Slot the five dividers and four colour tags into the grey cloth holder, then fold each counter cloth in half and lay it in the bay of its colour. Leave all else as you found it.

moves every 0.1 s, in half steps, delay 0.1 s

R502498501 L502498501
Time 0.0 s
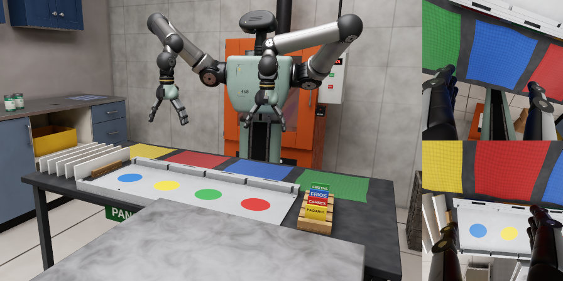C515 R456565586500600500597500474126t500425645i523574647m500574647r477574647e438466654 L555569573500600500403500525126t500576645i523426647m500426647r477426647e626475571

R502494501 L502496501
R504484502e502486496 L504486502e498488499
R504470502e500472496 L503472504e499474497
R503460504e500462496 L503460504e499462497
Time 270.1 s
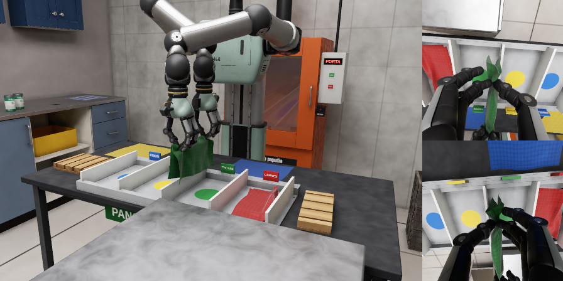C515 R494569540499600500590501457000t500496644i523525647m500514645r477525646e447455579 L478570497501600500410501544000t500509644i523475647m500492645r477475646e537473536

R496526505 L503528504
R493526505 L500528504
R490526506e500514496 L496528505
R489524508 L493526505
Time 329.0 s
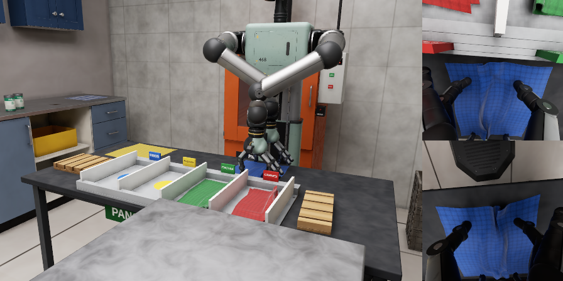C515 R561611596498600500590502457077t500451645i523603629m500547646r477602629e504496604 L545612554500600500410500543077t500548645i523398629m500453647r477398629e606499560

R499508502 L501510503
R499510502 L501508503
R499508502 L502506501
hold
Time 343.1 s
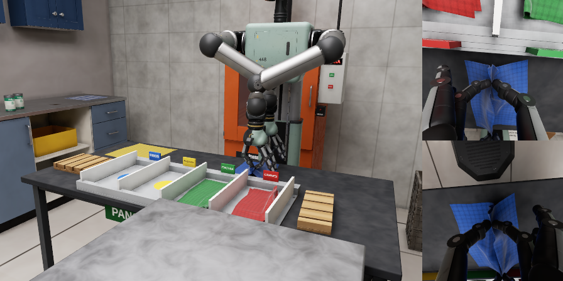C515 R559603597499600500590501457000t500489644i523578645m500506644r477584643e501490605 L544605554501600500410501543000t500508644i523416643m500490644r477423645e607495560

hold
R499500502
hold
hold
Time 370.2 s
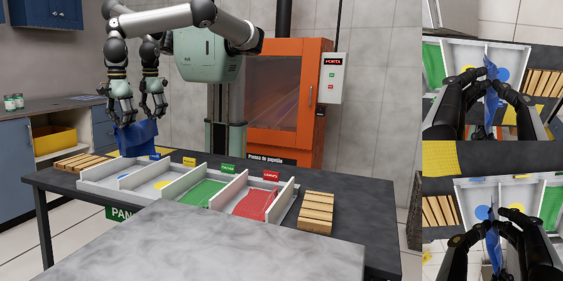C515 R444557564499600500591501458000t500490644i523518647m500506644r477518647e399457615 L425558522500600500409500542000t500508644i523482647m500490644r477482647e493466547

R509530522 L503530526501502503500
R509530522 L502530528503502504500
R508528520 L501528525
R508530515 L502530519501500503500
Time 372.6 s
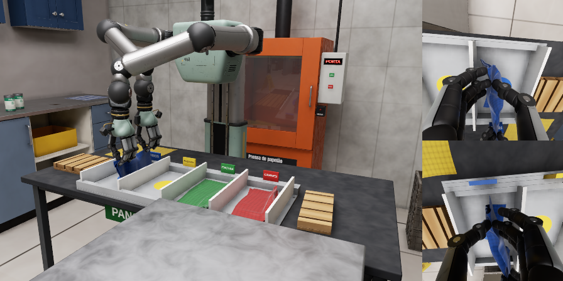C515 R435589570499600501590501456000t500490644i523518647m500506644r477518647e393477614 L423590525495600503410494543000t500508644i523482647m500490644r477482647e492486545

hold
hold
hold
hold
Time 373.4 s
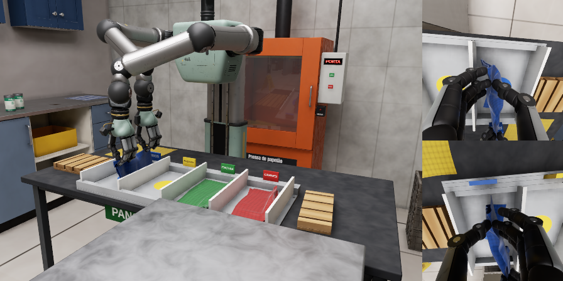C515 R435589570499600500590501456000t500490644i523518647m500506644r477518647e393477614 L423590525494600503410494543000t500508644i523482647m500490644r477482647e492486545

hold
hold
hold
hold
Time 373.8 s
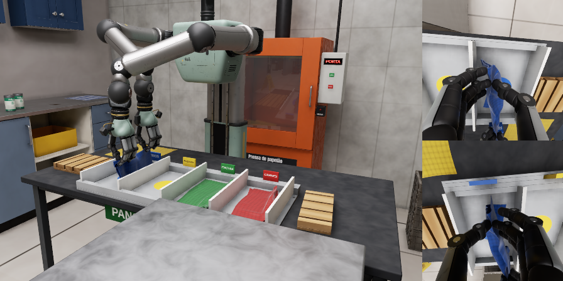C515 R435589570499600500590501456000t500490644i523518647m500506644r477518647e393477614 L423590525494600503410494543000t500508644i523482647m500490644r477482647e492486545

hold
hold
hold
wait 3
Le489488508
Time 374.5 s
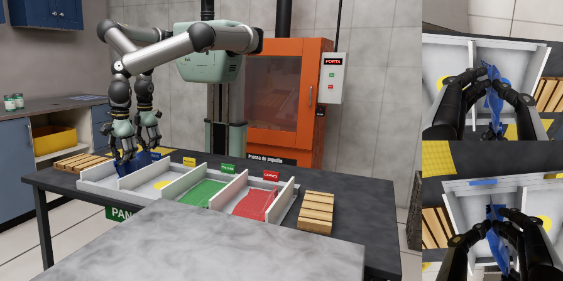C515 R435589570499600500590501456000t500490644i523518647m500506644r477518647e393477614 L423590525494600503410494543000t500508644i523482647m500490644r477482647e492486545

Le486474511
Le483466512
L503500504e481470517
Le484474515
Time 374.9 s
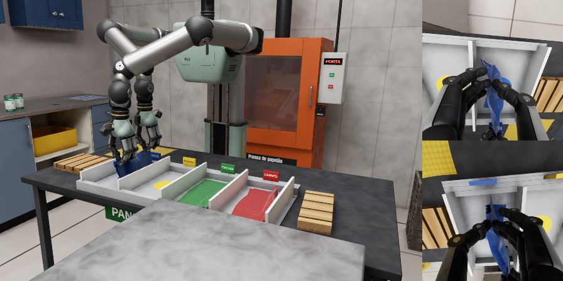C515 R435589570499600500590501456000t500490644i523518647m500506644r477518647e393477614 L423590525494600503410494543000t500508644i523482647m500490644r477482647e490481546

Le483478516
R501498498 L503496499
R504502491 L498496495
R507506486 L496498489
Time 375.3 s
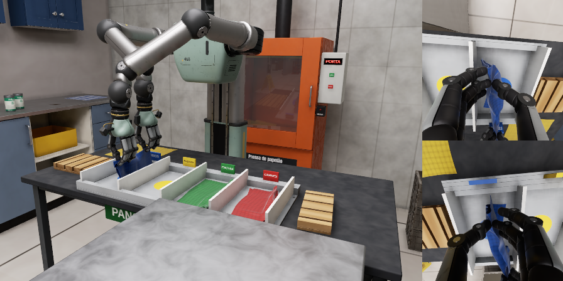C515 R435589569499600500590501456000t500490644i523518647m500506644r477518647e393477614 L423590525494600503410494543000t500508644i523482647m500490644r477482647e487475549

R509508482 L495500487
R508508484 L494500488
R507508486 L496502494
R508506488 L497504496
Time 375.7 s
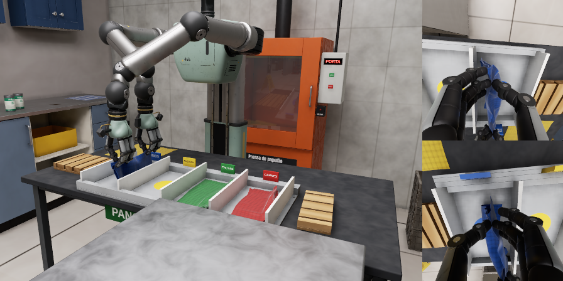C515 R437591565499600501590501456000t500490644i523518647m500506644r477518647e396479612 L421590522494600503410493543000t500508644i523482647m500490644r477482647e486477550

R508506488 L497506496
R507510490 L496510498
R507514495 L493518501
R504516500499500502500 L490522506
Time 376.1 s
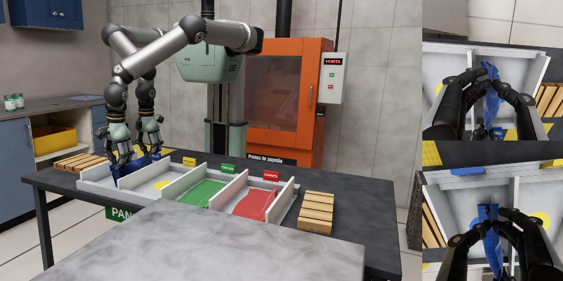C515 R439594562499600501590501456000t500490644i523518647m500506644r477518647e399482610 L420594521494600503410494543000t500508644i523482647m500490644r477482647e484481551

R493510505500500504500 L489520510
R485504513502500505500 L489514510501500503500
R482500514502500505500 L490512511
R480502513502500505500e503494499 L491512509500500504500
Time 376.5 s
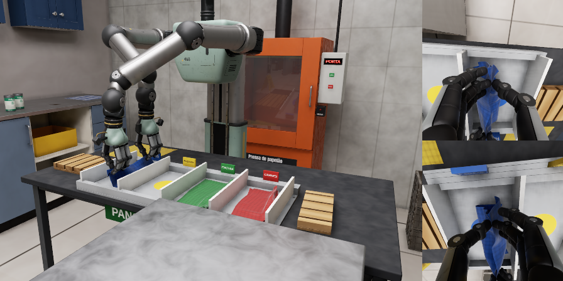C515 R436596564496600501590504456000t500490644i523518647m500506644r477518647e400483609 L418597522494600504410493543000t500508644i523482647m500490644r477482647e482484552

R480502513504500506500 L489514508502500505500
R482504514504500506500 L489514508
R483508512504500506500 L490514511501500503500
R482512514504500506500 L490512511501500503500
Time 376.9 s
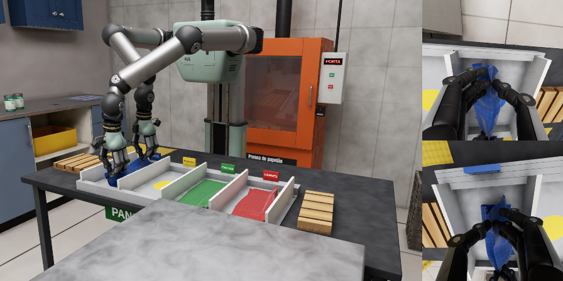C515 R432597566492600504590509456000t500490644i523518647m500506644r477518647e400481609 L415601524491599505410490543000t500508644i523482647m500490644r477482647e481488553

R482514514504498506500 L490512511501500503500
R484514515503498508500 L490514511501500503500
R485514513503500508500 L489514508500500504500
R486514511504500506500 L491514509501500503500
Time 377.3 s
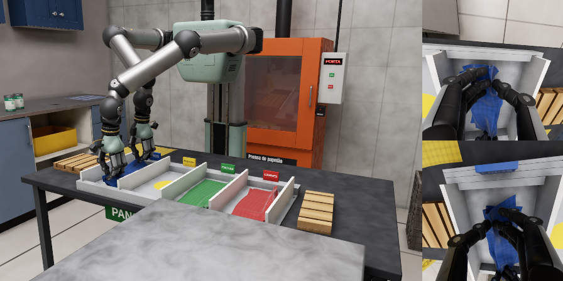C515 R428600569487599506589515457000t500490644i523518647m500506644r477518647e401483609 L412604525489599506410488543000t500508644i523482647m500490644r477482647e480491555

R487514509502500505500 L493510510501500503500
R489512510502500505500 L494508508
R490512511502500505500 L497510507
R491514509503500504500 L496510509501500503500
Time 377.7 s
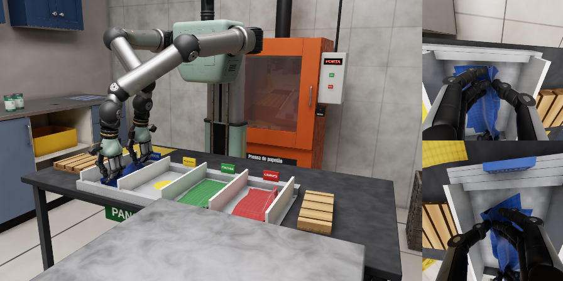C515 R425603570483598508589519458000t500490644i523518647m500506644r477518647e402485608 L410607527488599506411486543000t500508644i523482647m500490644r477482647e479495556

R491514509503500504500 L495508506
R492510507 L497506505
R498504504499500502500 L499504506
R501500503
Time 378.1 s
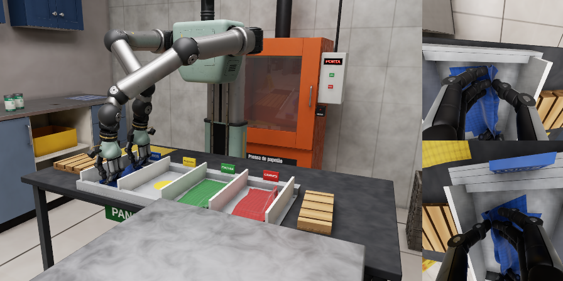C515 R423606572481598509588521458000t500490644i523518647m500506644r477518647e402487608 L409609528487599507411485543000t500508644i523482647m500490644r477482647e478497558

hold
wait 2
L504496502
Re511490492
R502498501e520478490
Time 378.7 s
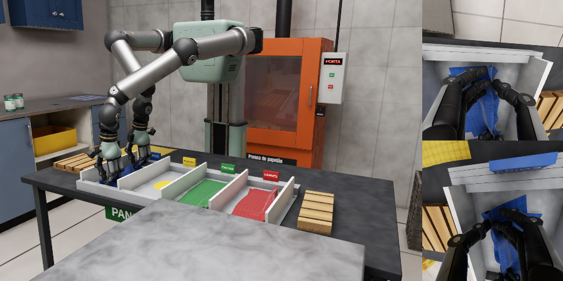C515 R423606572480598509588522458000t500490644i523518647m500506644r477518647e402487608 L409609528487599507411485543000t500508644i523482647m500490644r477482647e478498558

Re521476488
R504488500499500497500 L506492501
R510476498498500495500e485494508 L512482497499500497500
R512470494496500494500e478500514 L515476496
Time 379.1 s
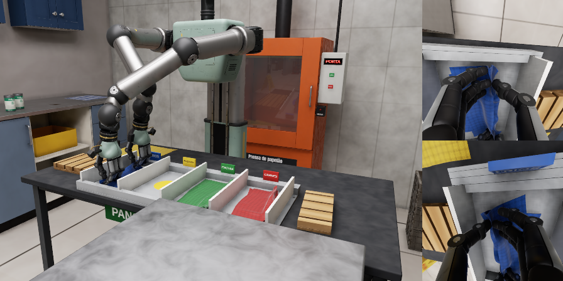C515 R423605572481598509588521458000t500490644i523518647m500506644r477518647e405482606 L409609528487599507411485543000t500508644i523482647m500490644r477482647e478497558

R513470495496500494500e484494510 L514478498499500497500
R514470494496500494500e493486505 L515478496499500497500
R516468494496500494500 L516476494499500497500e505492494
R519466493496500494500 L516474494499500497500e510496494
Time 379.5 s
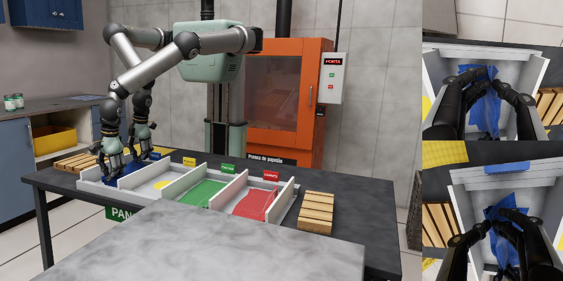C515 R426599570486599506589516458000t500490644i523518647m500506644r477518647e401480609 L412604526489599506410487543000t500508644i523482647m500490644r477482647e479492555

R521464493499500493500 L518476500499500497500e509490491
R520460490498500495500 L517474497497500496500e505490494
R522462491498500495500 L516476499
R524460492496500494500 L517476497499500497500
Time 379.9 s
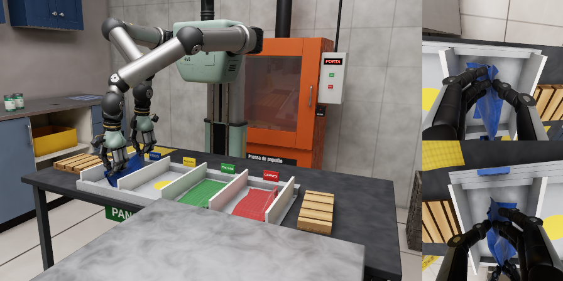C515 R430591568490599505590511457000t500490644i523518647m500506644r477518647e400475610 L415599525491599505410490543000t500508644i523482647m500490644r477482647e482488552

R522460491496502494500 L517476497499500497500
R520462492498502495500 L516478499499500497500e507496495
R518464491500500496500 L514480498499500497500e506502496
R518466491497498496500 L514482498499500497500e503500495
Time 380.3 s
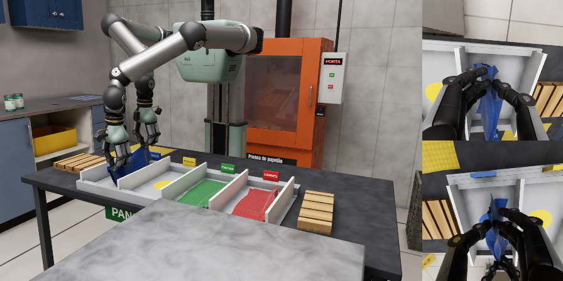C515 R435583566495600503590506456000t500490644i523518647m500506644r477518647e399471611 L418594524492600504410492543000t500508644i523482647m500490644r477482647e485484550

R520466492497500496500 L514482498e505494498
R517466493497500496500 L512480497e507496495
R517466493497500496500 L512480497499500497500e504500495
R514470494499500497500e507486499 L512484499e502502496
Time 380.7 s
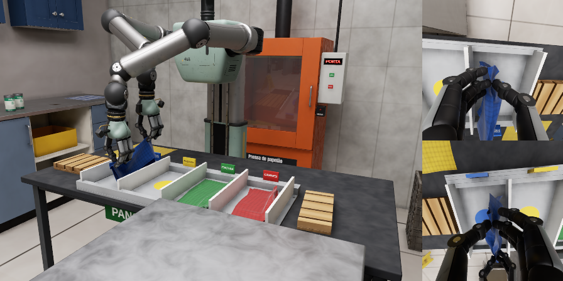C515 R439575563498600500590502457000t500490644i523518647m500506644r477518647e399467612 L421590523494600503410493543000t500508644i523482647m500490644r477482647e488482548

R512474494e509482495 L508484502e504502495
R508476493e509484495 L505482498
R510482498 L508490502
R505484498 L504488502
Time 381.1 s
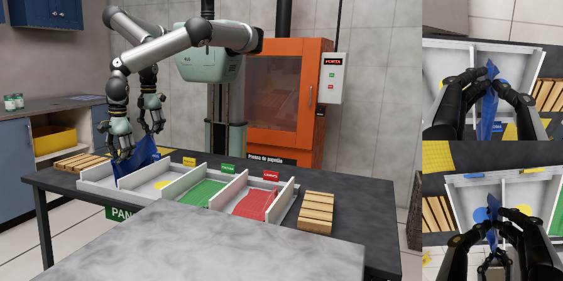C515 R441571562499600500590501457000t500490644i523518647m500506644r477518647e401464612 L422588522495600503410494543000t500508644i523482647m500490644r477482647e489481547

R502492501
hold
hold
hold
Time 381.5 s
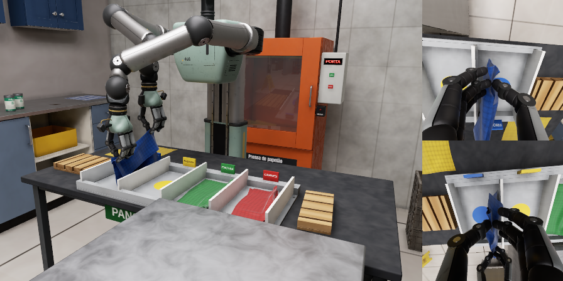C515 R442569561499600500590502457000t500490644i523518647m500506644r477518647e401463612 L422586522495600503410494543000t500508644i523482647m500490644r477482647e490481546

hold
hold
hold
hold
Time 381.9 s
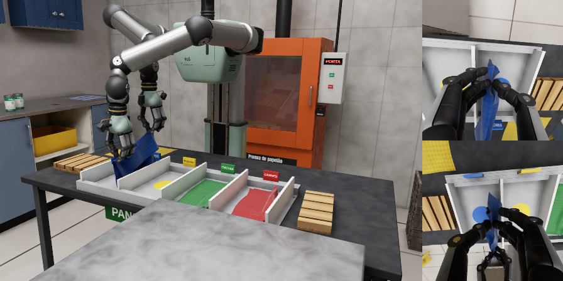C515 R442569561499600500590501457000t500490644i523518647m500506644r477518647e401463612 L422586522495600503410494543000t500508644i523482647m500490644r477482647e490481546

hold
hold
hold
L504498502499500502500
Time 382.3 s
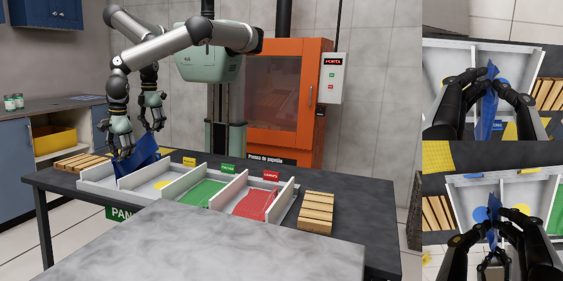C515 R442569561499600500590501457000t500490644i523518647m500506644r477518647e401463612 L422586522495600503410494543000t500508644i523482647m500490644r477482647e490481546

hold
hold
hold
hold
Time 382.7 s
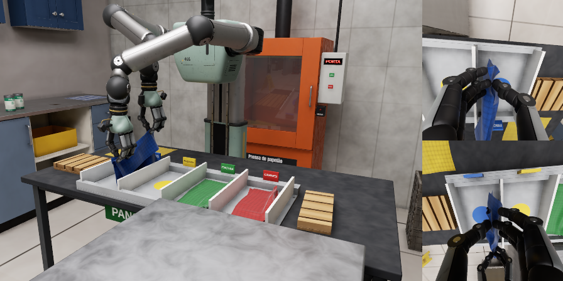C515 R442569561499600500590501457000t500490644i523518647m500506644r477518647e401463612 L423586522494600503410493543000t500508644i523482647m500490644r477482647e490480546

hold
hold
hold
L501498503
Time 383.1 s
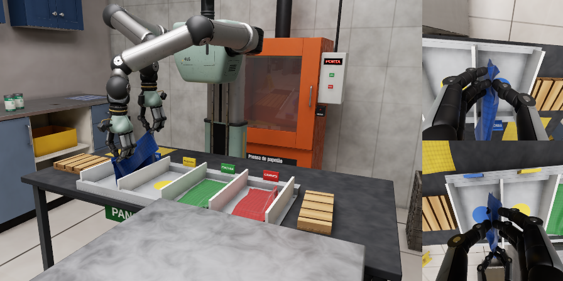C515 R442569561499600500590501457000t500490644i523518647m500506644r477518647e401463612 L423586522494600503410493543000t500508644i523482647m500490644r477482647e490480546

hold
hold
hold
hold
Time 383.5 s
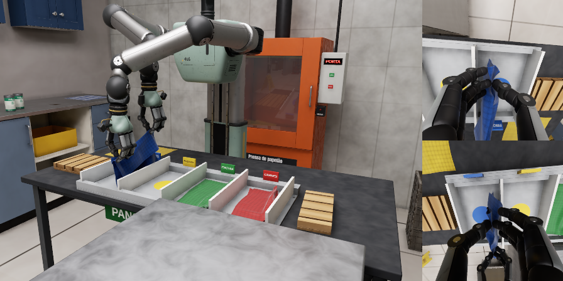C515 R442569561499600500590501457000t500490644i523518647m500506644r477518647e401463612 L422586522494600503410493543000t500508644i523482647m500490644r477482647e490480546

hold
hold
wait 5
R504498500 L506496501
R508498497 L510496498
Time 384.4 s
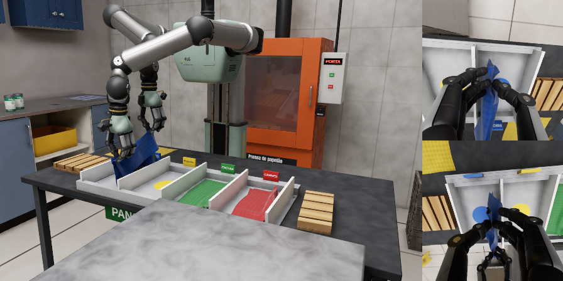C515 R442569561499600500590501457000t500490644i523518647m500506644r477518647e401463612 L422586522494600503410493543000t500508644i523482647m500490644r477482647e490480546

R510498498 L512496497
R512498499 L512496499
R512498499499500497500 L510496498
R510498498 L510498498
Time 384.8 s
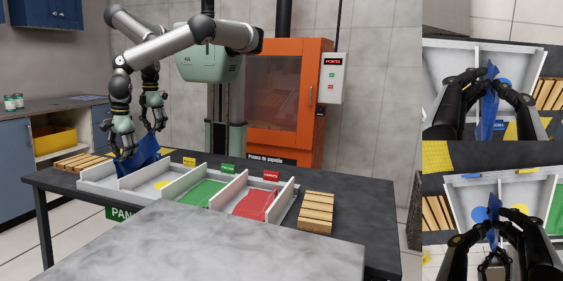C515 R444569560499600500590501457000t500490644i523518647m500506644r477518647e403463611 L424586521494600503410493543000t500508644i523482647m500490644r477482647e492480545

R504502502 L506502501
R500508504 L500506504
R496510505 L497508505
R496508503 L497508505
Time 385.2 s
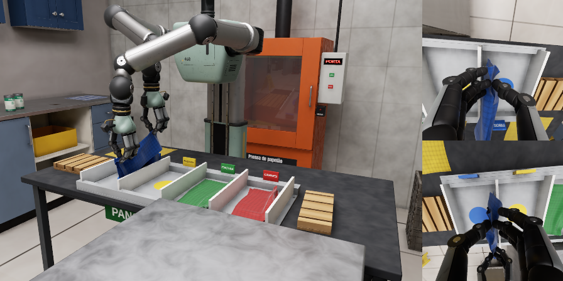C515 R445570560500600500590500457000t500490644i523518647m500506644r477518647e403464611 L425587521494600503410493543000t500508644i523482647m500490644r477482647e493480544

R498508504 L498508504
R498508504 L498508504
R497508505 L498510504
R497510505 L498510504
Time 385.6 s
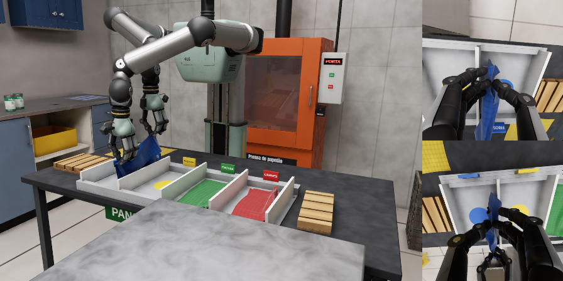C515 R444572560500600500590500457000t500490644i523518647m500506644r477518647e402465611 L425589521494600503410493543000t500508644i523482647m500490644r477482647e492482545

R495510506 L497506505
R492510507 L496504505
R492512507 L494504504
R492512507 L493506505
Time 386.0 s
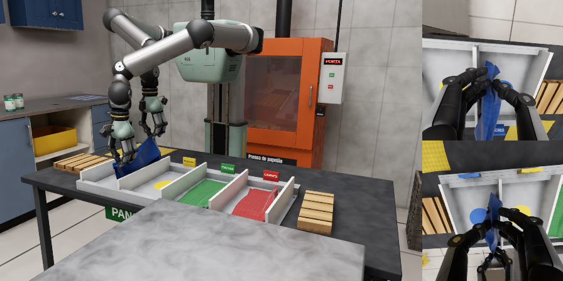C515 R443574561500600500590500457000t500490644i523518647m500506644r477518647e401467611 L424591522494600503410493543000t500508644i523482647m500490644r477482647e490483546

R491512509 L496506505
R491510509 L496504505
R496504505
R499500502
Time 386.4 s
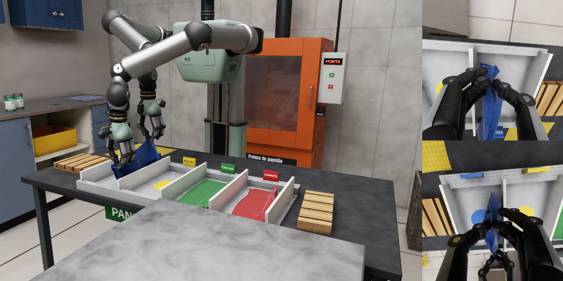C515 R441577562500600500590500457000t500490644i523518647m500506644r477518647e400469612 L422592522494600503410493543000t500508644i523482647m500490644r477482647e489485547

hold
hold
hold
hold
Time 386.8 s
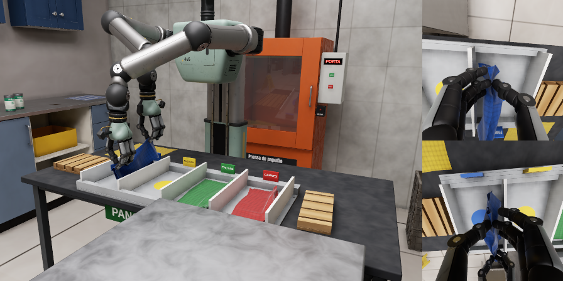C515 R440577562500600500590500457000t500490644i523518647m500506644r477518647e400469612 L422592522494600503410493543000t500508644i523482647m500490644r477482647e488485547

hold
hold
hold
hold
R496504505 L498498504
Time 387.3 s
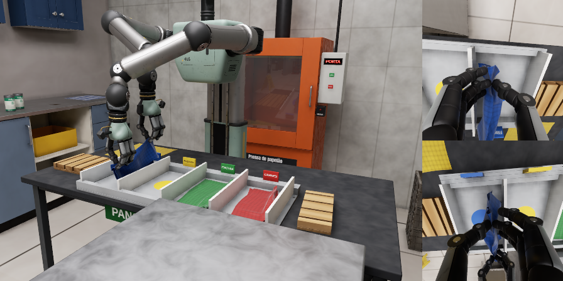C515 R440577562500600500590500457000t500490644i523518647m500506644r477518647e400469612 L422592522494600503410493543000t500508644i523482647m500490644r477482647e488485547

R489508508 L493498505
R487510509 L490498506
R487510509 L490498506
R489510510 L491498505
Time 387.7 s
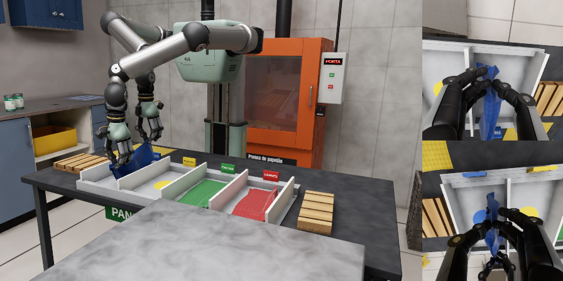C515 R438579563500600500590500457000t500490644i523518647m500506644r477518647e398470612 L420592523494600503410493543000t500508644i523482647m500490644r477482647e487485548

R489510510e500502500 L491496505
R489512510e500502500 L493496505499500502500
R489510508499500502500e495508502 L493498505
R489512510e492512503 L493498505
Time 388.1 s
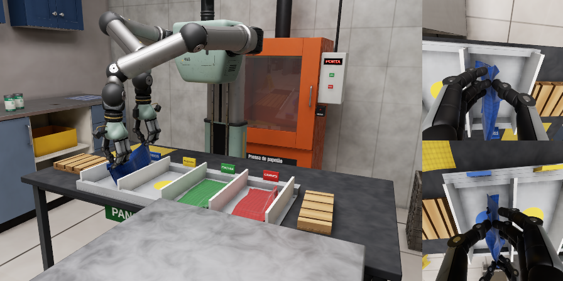C515 R435582565500600500590500457000t500490644i523518647m500506644r477518647e397470613 L418592523494600503410493543000t500508644i523482647m500490644r477482647e485486550

R489512510 L492498507502500501500
R486512511 L492498507
R487510509 L493498505501500503500
R493506505
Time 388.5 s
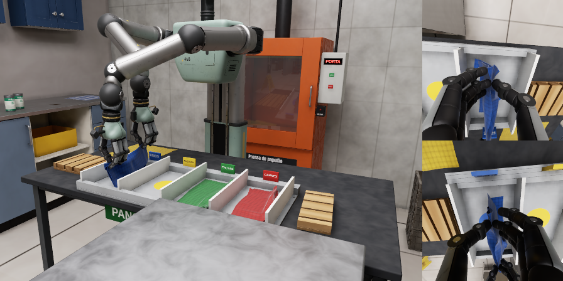C515 R432585566499600500590501457000t500490644i523518647m500506644r477518647e395472614 L415592524493600504410492543000t500508644i523482647m500490644r477482647e483487551

hold
hold
hold
hold
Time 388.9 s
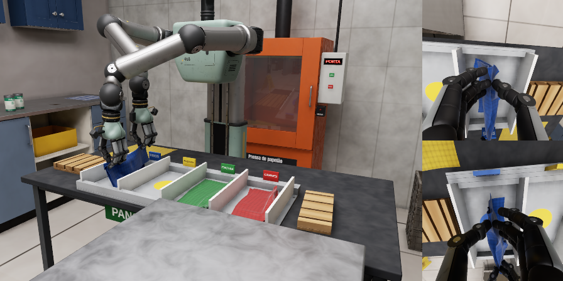C515 R432586567499600500590501457000t500490644i523518647m500506644r477518647e394472615 L415592524492600504410491543000t500508644i523482647m500490644r477482647e483487551

hold
hold
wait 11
R507502499 L506498501
R513506495 L510498498
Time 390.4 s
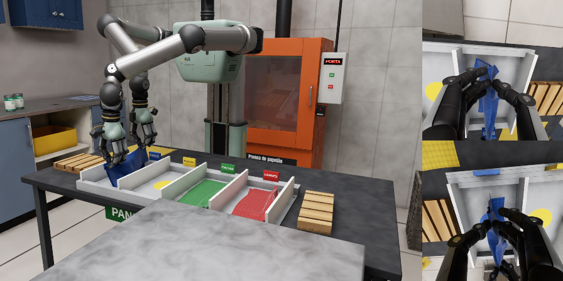C515 R432585567499600500590501457000t500490644i523518647m500506644r477518647e394472615 L415592524492600504410491543000t500508644i523482647m500490644r477482647e484487551

R517508493 L511498496498500499500
R514508494 L510496498
R514506494 L510496498
R514506494 L510496498501500498500
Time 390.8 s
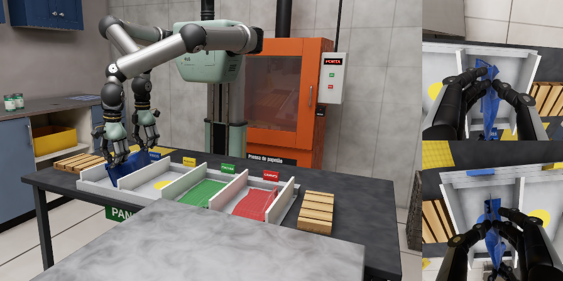C515 R434587565499600500590501457000t500490644i523518647m500506644r477518647e396474613 L417592523493600503410492543000t500508644i523482647m500490644r477482647e485486550

R516506494 L512498499
R514508494 L512498499
R514508494 L511496496498500499500
R513508495 L510496498
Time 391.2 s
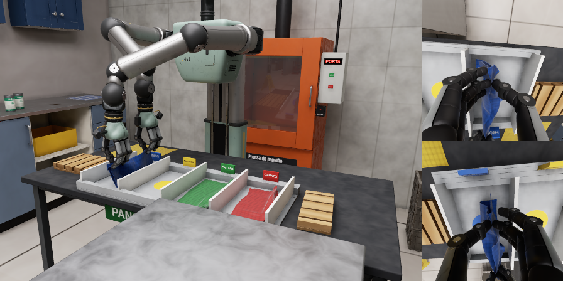C515 R437589563499600500590501457000t500490644i523518647m500506644r477518647e399476611 L418592522493600503410493543000t500508644i523482647m500490644r477482647e486486549

R507508499 L504502500
R499510502 L499508502
R496512503 L497510505e489528510
R496512505 L497510505e490528511
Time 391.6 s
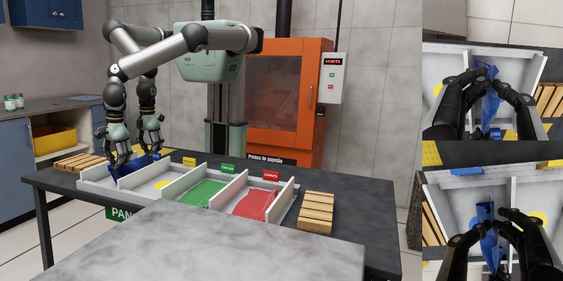C515 R439591562499600500590501457000t500490644i523518647m500506644r477518647e400478609 L419593521494600503410493543000t500508644i523482647m500490644r477482647e486486549

R497512505 L498512504e488524512
R498512504 L498510504
R496510505 L497508505
R493508505501500503500 L494506508
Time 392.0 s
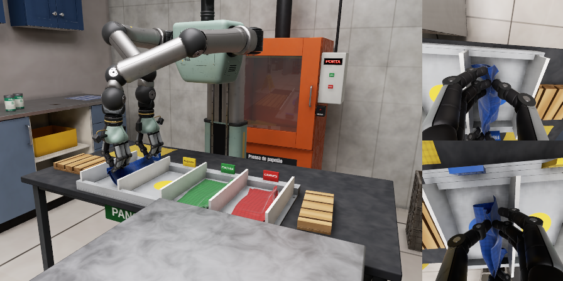C515 R438595563499600500590501457000t500490644i523518647m500506644r477518647e400480609 L418596522494600503410493543000t500508644i523482647m500490644r477482647e484490551

R490508506 L494506508501500503500
R490508506501500503500 L495506506
R492508507501500503500e506500496 L496506505
R493506505501500503500 L495506506
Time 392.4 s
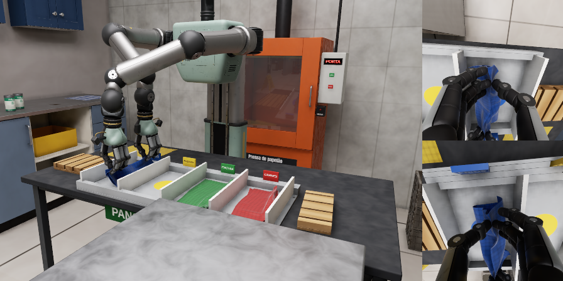C515 R436597563498600501590502457000t500490644i523518647m500506644r477518647e400481609 L416597523493600503410492543000t500508644i523482647m500490644r477482647e483492552

R496502505
L502500505
L503498504499500502500
hold
